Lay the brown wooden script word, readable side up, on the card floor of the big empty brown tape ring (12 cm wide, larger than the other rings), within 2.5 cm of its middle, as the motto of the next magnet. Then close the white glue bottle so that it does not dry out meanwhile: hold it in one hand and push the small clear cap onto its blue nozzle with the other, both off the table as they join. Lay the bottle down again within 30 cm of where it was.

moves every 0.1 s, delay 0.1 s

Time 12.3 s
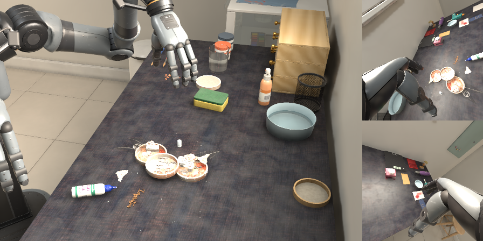C535 R429607376499600500553500415096t517487622i529606624m506607625r482607621e330576377 L492616471501600501448500586096t517513622i529394623m506393625r482393621e451633545

hold
R500503500 L500503500
R500509500e500509500 L500509500e500509500
R500518500e500518500 L500518500e500518500
R500524500e500523500 L500524500e499523500
R500524500e500522499 L500524500e498523501
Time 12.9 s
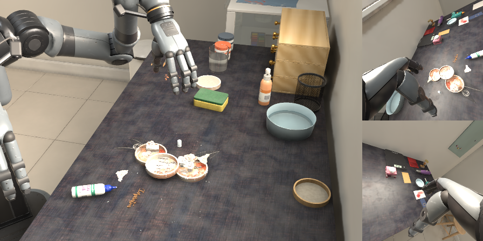C535 R429615376499600500553500415096t517487622i529606624m506607625r482607621e330582377 L492624471500600501448500586096t517513622i529394623m506393625r482393621e451639546

R500521500e500520500 L499521500e499521501
R499519500e500520500 L499519500e501520500
R499515500e500519501 L500515500e503518499
R500507500e501511501 L501507500e503510499
L500501500
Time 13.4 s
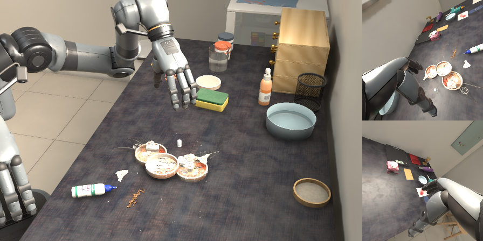C535 R429624376499600500553500415096t517487622i529606624m506607625r482607621e330591377 L492633470501600501448500586096t517513622i529394623m506393625r482393621e451648546

hold
R499501500
hold
hold
R500500500 Lm500505500r500501500
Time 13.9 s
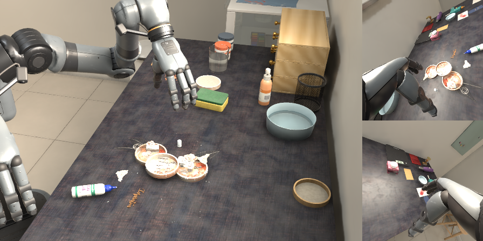C535 R429623376499600500553500415096t517487622i529606624m506607625r482607621e330592377 L492633471501600501448500586096t517513622i529394623m506393625r482393621e451649545

Lm500529496r502518501
Lm500553478r504547491
Li500501500m500554461r505563462
Lm500533456r503547446
Lm500512471
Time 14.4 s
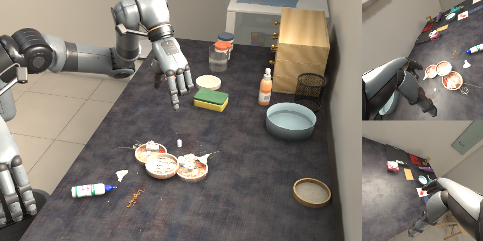C535 R429623376499600500553500415096t517487622i529606624m506607625r482607621e330592377 L492633471500600501448500586074t517513622i529395624m506450596r487451600e451649545

Lm500503487
Lm500501496
Rt500502501i500498501m500498500r500498500 Lt500498501i499506502r500499498
Rt500507502i499493501m500492500r501492500 L499501497500498500500t500493502i499513502
Rt500511501i499489501m500488500r501488500 L498502494500496500500t500489502i499516499e499493506
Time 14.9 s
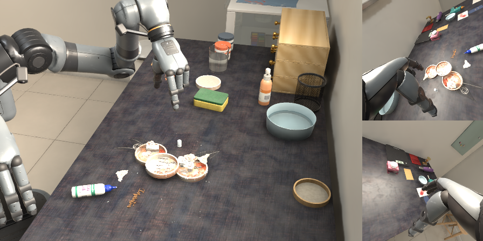C535 R429623376499600500553500415096t517488622i529605624m506606625r482606621e330592377 L492633470500600501448500585068t517512622i529398625m506456575r487460567e451649545

Rt500510501i499488500m500488500r501489500 L496504490500494500500t500490501i499511497e497488512
Rt500512500i499489500m500488500r501488500 L495506487500492500500t500489499i499509491e499489508
Rt500512500i499488500m500488500r501488500 L493508482500488500500t500490493i499511485e502491503
Rt500512500i499488500m500488500r501488500 L492510477500485500500t500489488i499511487
Rt500512500i499489500m500488500r501489500 L491511474500484500500t500488485i499510492
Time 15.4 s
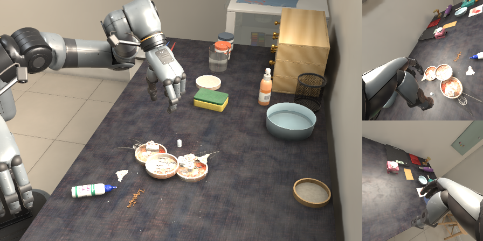C535 R429623376499600500553500415064t517506624i527586625m506587625r484586621e330592377 L489636463500600501434499575039t517494621i527421613m506456575r487459567e451644548

Rt500503500i500499500m500499500r500495500 L490512472499483499500t500489489i499510498
Rt500511499i500495499m500498499r500496500 L490512471499482499500t500489494i499505500
Rt500501500i500498500m500497500 L490512471500482500500t500490498i500505500
Rt500499500i500499500m500499500 L490512472500482500500t500495500i500501500
Rt500508499i500494500m500496500 L490512472499482500500t501497499i500506498m500500498r500500499e516455484
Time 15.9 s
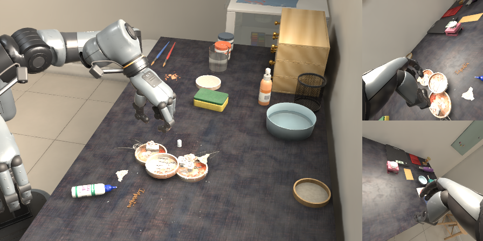C535 R429623376499600500553500415045t517517623i526577624m506579624r485578621e330592377 L484643447500600502413499550017t517478607i526431609m506456575r487459567e458631544

Rt500501500i500499500m500499500 L491510475499484500500t500501500i500503500m500500499r500501500e512452483
Rt500507500i500496500m500498500 L492508479499487500500t500498500m500500501e505445482
Rt500497500i500502500 L494507481499488500500t500497500m500500501r500500501e495427481
Rt500497500i500502500 L497505486499489500500t500498499i500503499e479412478
L499501490498490499500t500492498i499508497m500500497r500500498e469419475
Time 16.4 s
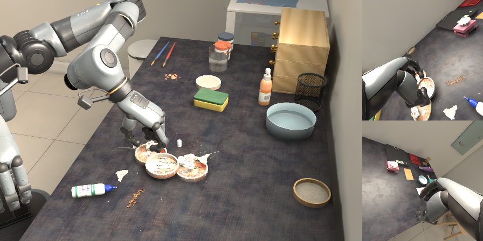C535 R429624376499600500553500415040t517520623i526575625m506577624r485578621e330592377 L480648435500600501403500525012t518474607i526435609m506456575r487460567e462600534

L495504488499493500500t500499500i500501500m500500499r500500499e476446471
L496504487499493501500i500497501m500500501r500500501e487471473
L496506487499493501500m500500502r500500501e493483474
L494512482499490500500i500497501e495486464
L492519477500487500500e498490453
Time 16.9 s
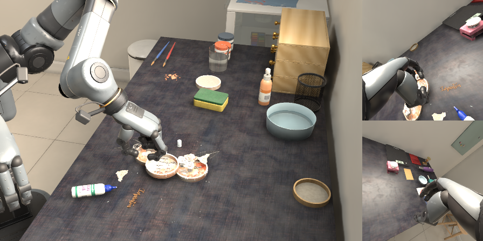C535 R429624376499600500553500415044t517517623i526577625m506577624r485578621e330592377 L477651428500600500400500510010t518473607i526435608m506456575r487460567e451572519

L492524478500489500500e502500457
L494524482499492500500e506508469
L497518489499494500500e506510480
L498511494e504507488
L498505497499499500500
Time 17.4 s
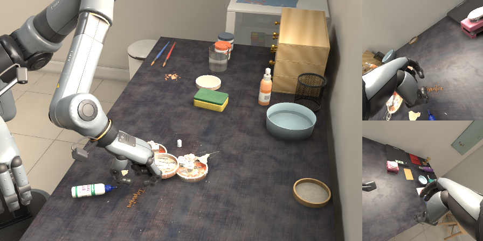C535 R429624376499600500553500415044t517517623i526577625m506577624r485578621e330592377 L474663419500600501400500492011t518473607i526435609m506456575r487460567e452572499

hold
L500500500
L500500501500500500500
hold
L500500500
hold
L499504501
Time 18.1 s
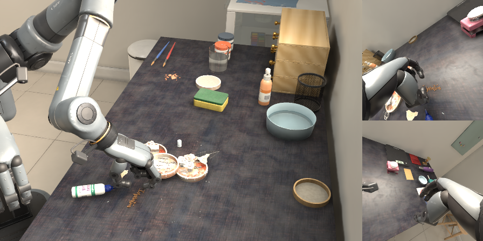C535 R429623376499600500553500415044t517517623i526577625m506577624r485578621e330592377 L474664418500600500400500492011t518473607i526435609m506456575r487460567e452572498

L498509501500501500500e505507500
L498515501e509511499
L499519502e507509496
L499516501
L499511500
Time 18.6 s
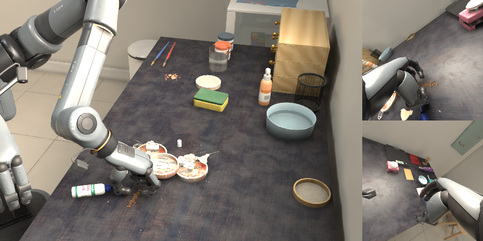C535 R429623376499600500553500415044t517517623i526577625m506577624r485578621e330592377 L473671419500600500400500492011t518473607i526435609m506456575r487460567e455576496

L500506500
hold
Lt500500501
hold
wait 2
Lt500498501i500502501e503505502
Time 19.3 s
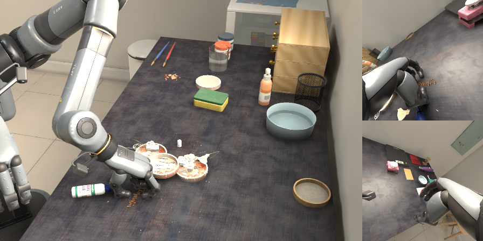C535 R429623376499600500553500415044t517517623i526577625m506577624r485578621e330592377 L473672419500600500400500492011t518473607i526435609m506456575r487460567e455576495

Lt500496501i500504501
Li500505500
Lt500497500i500505500
Li500505500
Lt500498500i500505500
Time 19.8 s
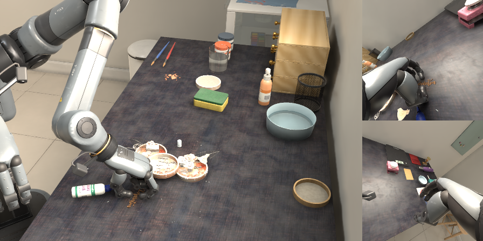C535 R429623376499600500553500415044t517517623i526577625m506577624r485578621e330592377 L473672419500600500400500492004t518469607i525440609m506456575r487460567e455577496

Li500505500
L500502501t500497500i500505500
Lt500497501i500504501
Lt500496501i500504501
Lt500499500i500501499m500500499
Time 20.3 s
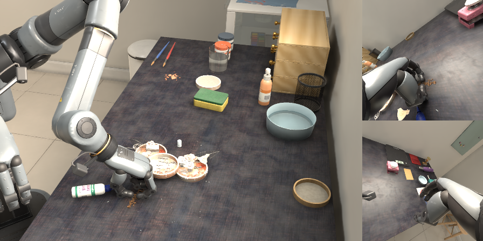C535 R429623376499600500553500415044t517517623i526577625m506577624r485578621e330592377 L473672419500600499400500492000t518467608i525446610m506456575r487460567e455577496

Lt500499499i500502498m500500497r500500497
hold
Lm500500497r500500497
Lm500500497r500500497
hold
Lm500500497r500499498
